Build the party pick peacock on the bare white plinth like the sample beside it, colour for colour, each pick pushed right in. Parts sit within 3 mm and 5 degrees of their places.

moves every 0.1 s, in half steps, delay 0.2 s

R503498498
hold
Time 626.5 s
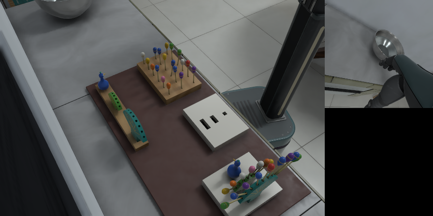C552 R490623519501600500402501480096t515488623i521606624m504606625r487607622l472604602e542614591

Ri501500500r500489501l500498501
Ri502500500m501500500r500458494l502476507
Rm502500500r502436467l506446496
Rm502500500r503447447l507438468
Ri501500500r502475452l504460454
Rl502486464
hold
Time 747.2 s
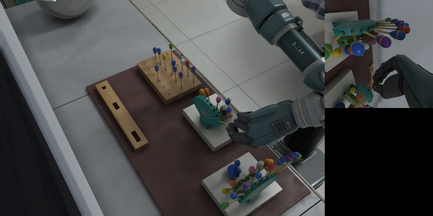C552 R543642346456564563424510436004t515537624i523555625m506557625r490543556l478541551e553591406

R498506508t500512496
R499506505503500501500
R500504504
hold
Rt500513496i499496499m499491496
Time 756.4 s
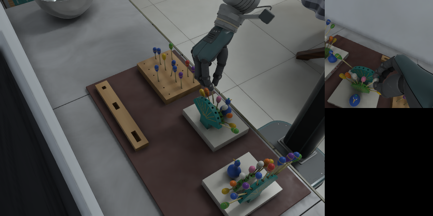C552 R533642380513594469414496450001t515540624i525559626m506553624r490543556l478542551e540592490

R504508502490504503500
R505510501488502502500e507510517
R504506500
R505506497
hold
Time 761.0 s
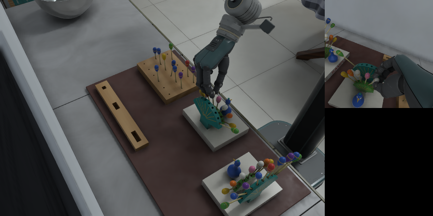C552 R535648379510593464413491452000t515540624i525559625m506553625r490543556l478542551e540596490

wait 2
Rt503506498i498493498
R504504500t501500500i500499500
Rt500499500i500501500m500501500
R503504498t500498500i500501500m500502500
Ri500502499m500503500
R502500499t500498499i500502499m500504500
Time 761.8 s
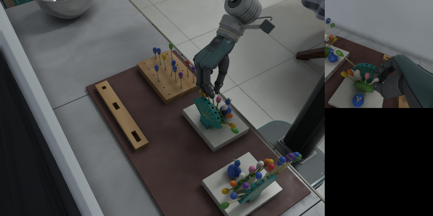C552 R535648379510593464413491452003t515539624i525560626m506553625r490543556l478542551e540597490

R502496499t500496500i500504500m500505501
R501488497t500497500m500504500
R499476503t500497500i499501500m500504500r500498502l500499502
R495470512t500498501i499498500m500503500r500497504
R479474532505500501500t500498501i499497500r500498507l501498505
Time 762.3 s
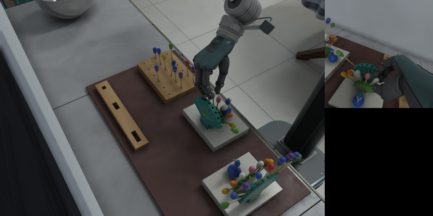C552 R535648379510593464413491452011t515535624i525564625m506558625r490543556l478542551e540596489

R462484554513500502500t500498501l501497504e521480541
R448496566523498503500r500500504l501498505e521480541
R443506569530498504500r500500502l501499504e517482530
R452510557530498504500r500500502
R465508543525498504500r500500502
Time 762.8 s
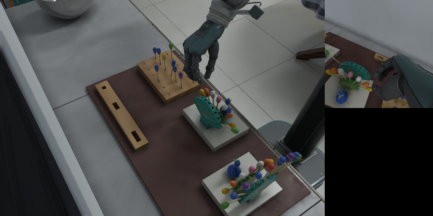C552 R526643389509596472413494451014t515532625i524562625m506561625r490540563l478539556e544592497

R471508535523498503500r500500502l500500501
R471508535520500502500
R471514537513500502500
R472518536505500501500
R484512525
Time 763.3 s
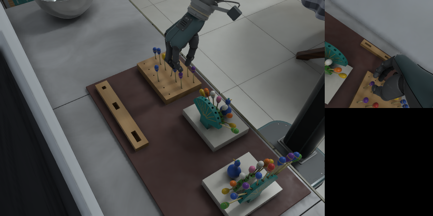C552 R515646403507600495414503449014t515532625i524562625m506561625r490540566l479539560e545590500

hold
hold
hold
hold
hold
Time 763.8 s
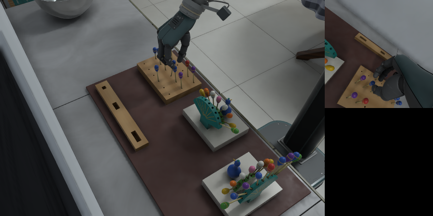C552 R511648408506600497414504449014t515532625i524562625m506561625r490540566l479539560e547591503

R503508501
R503516501497500499500
R503520501
R503518501t500504500i500497500m500498500
R504514500t500506500i500495500m500496500
R506510499
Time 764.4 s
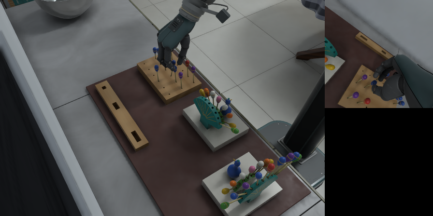C552 R511651408507600496414504449014t515532625i524562625m506561625r490540566l479539560e547592503

R504506500t500506500i499495500m500496500
Rt500502499i499499500m501500500
Rt501508497i499496499m500498499r500500499l500500499
Rt502514494i498493497m500495497r500500497l501500497
R503498498t503517493i498491496m499493496
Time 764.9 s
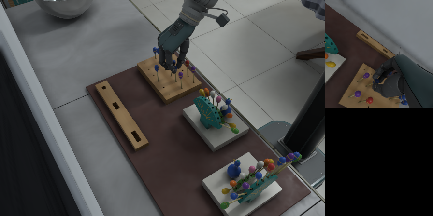C552 R511654408507600496414504449006t514537625i524558626m506557625r490540566l479539560e547593503

R503496498i498490496r500500497
R502490499t503515495m500494498r500500497l501501497
R502482499
R500472500i498489496r500500497
R499464494501498502500r500501497l500500498e500486500
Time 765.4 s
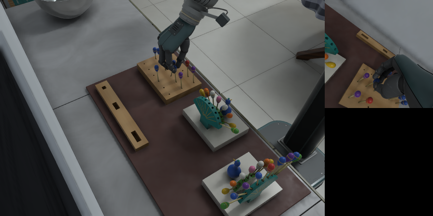C552 R511653408507600496414504449002t514540623i524558626m506556624r490540562l479539556e547593503

R497452467505500504500e483472466
R499444434511500507500r500501497l500500498
R500442408520500514500
R500448396524498518500
R500452396524498518500r500501498l500501499
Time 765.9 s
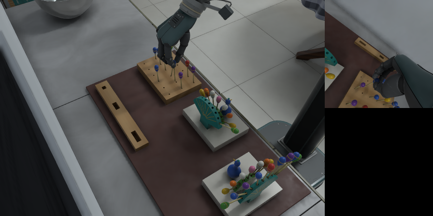C552 R510643402504600500414503449002t514540624i525558626m506555624r490541558l479540553e543587496

R503454397522500518500e482456368
R515458397522500518500e494458365
R531466397524500518500e507464363
R551478404524498518500r499501500l500501499e518472366
R570490414524498518500e528478371
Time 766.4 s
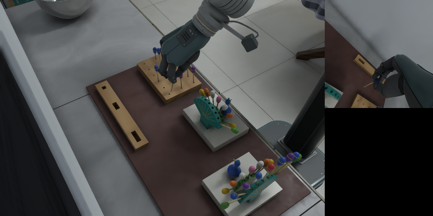C552 R510630375487597521415500448001t515540624i525558626m506555624r490542556l478541551e537576460

R586502425524500518500e535486381
R593510437522500518500e540492389
R579512453518498515500e538498409
R561512465517498513500e534502427
R551512473518500511500t503514495i496488496m500496498e535504436
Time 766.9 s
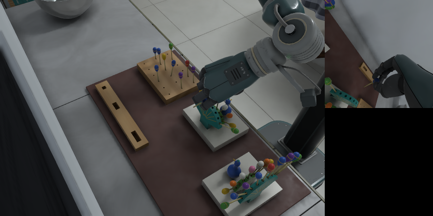C552 R528628354472586542415498447001t515540624i525558626m506555624r490543556l478542551e546570426

R550514474515500510500e534510439
R546520480511500507500e521526456
R540528489e506540471
R521520497e499530487
R507506500
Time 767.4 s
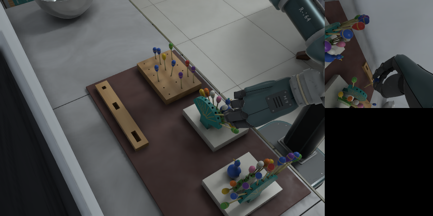C552 R541631347463576553416496446002t515540624i524558626m506555624r490543556l478542551e555572410

hold
hold
R501504506497498499500
R500506512495498499500
R497504511496498500500
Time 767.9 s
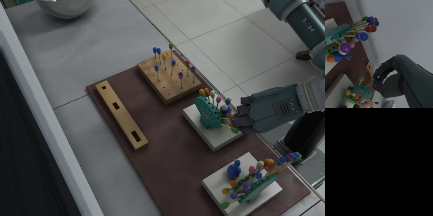C552 R544634346463576554416497446002t515540624i524558626m506555624r490543556l478542551e555576408

R499502505
R500504504i497487495m500497499
R500504504
R499502505
R498498508497500499500
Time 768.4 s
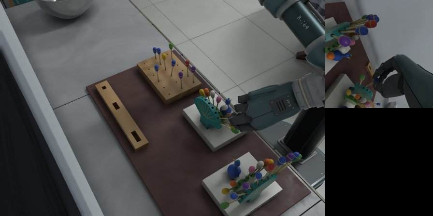C552 R543635348462577551417495445002t515540624i524558626m506555624r490543556l478542551e552576411

R497498511496500498500
R495498512496500498500
R495498512496500498500
R495500512
R495502512497502499500
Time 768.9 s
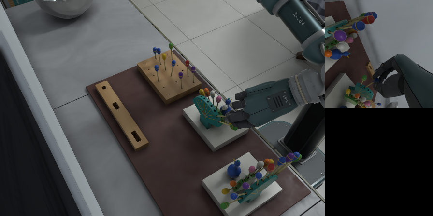C552 R542635350463579549417495445002t515540624i524558626m506555624r490543556l478542551e551576413

R494502510497502499500
R496504509499500498500
R498506508
hold
hold
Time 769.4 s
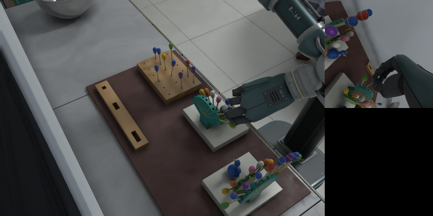C552 R541634351464580547417495445002t515540624i524558626m506555624r490543556l478542551e549576416

R496504509497500499500
R495504512496500498500
R495504512496502498500
hold
R499506505
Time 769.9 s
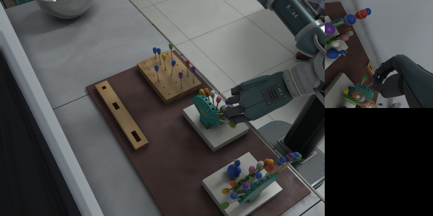C552 R541634352464582545417494445002t515540624i524558626m506555624r490543556l478542551e548576418

hold
R499508505t504513495i497487494m500498499
hold
R500508507
hold
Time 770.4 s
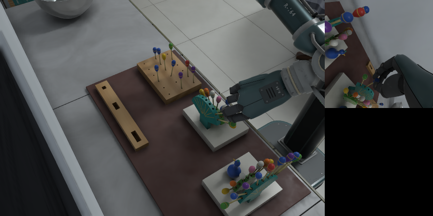C552 R540635352465582545416494446002t515540624i524558626m506555624r490543556l478542551e547576419

R499506505
hold
hold
R500506504503500501500
R500506504504500502500
R500506504
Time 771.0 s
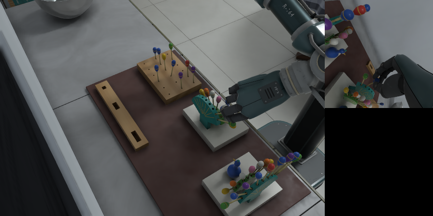C552 R540635353465582545416494446002t515540624i524558625m506555624r490543556l478542551e547576419

R500506504
R500506504502500499500
R500506504
hold
R500506504
